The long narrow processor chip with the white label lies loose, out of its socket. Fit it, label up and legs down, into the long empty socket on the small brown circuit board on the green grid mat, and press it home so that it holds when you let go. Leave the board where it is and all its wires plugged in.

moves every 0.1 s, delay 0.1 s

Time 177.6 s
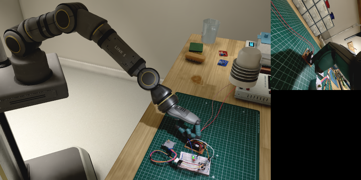C535 R538635372515594468583471453000t518537568i514541605m505537563e449566437

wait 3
R501500501
hold
R502500501
hold
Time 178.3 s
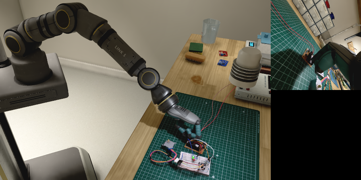C535 R539635372515594468583471453000t518537568i514540605m505537563e449566437

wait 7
R501500501
hold
hold
hold
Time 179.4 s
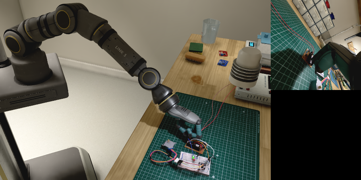C535 R539635372515594468583471453000t518537568i514540605m505537563e449566437

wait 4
R501500500
hold
R501500501
R501500501
hold
R501499501
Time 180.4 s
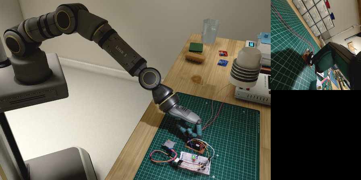C535 R539635372515594468583471453000t518537568i514540605m505537563e449566437

hold
R501499501
hold
hold
R501500500
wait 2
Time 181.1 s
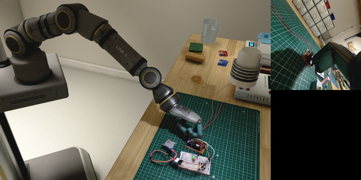C535 R540634372515594468583471453000t518537568i514540605m505537563e449567437

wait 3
R500498500
R500496500
R500494500
R500494500
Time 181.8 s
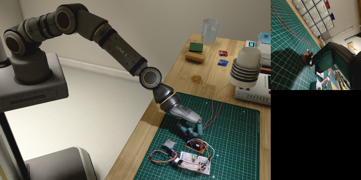C535 R540634372515594468583471453000t518537568i514540605m505537563e449566436

R499497501498501498500
R499499500497502495500
R499501500495503492500
R499500500495502491500
